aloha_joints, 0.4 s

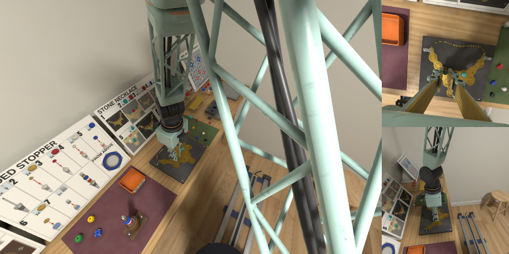R joints -59 37 125 3 18 -34, 345 525 51, -1 1 -100, 100 1 -1, 15. Torso joints 143. Camera 47 251 730, 56 34 -75, 52 -85 0
[-1.023, 0.644, 2.189, 0.045, 0.308, -0.597, 0.08, 0.143]

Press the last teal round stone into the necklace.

[-1.023, 0.663, 2.191, 0.047, 0.286, -0.599, 0.00, 0.143]
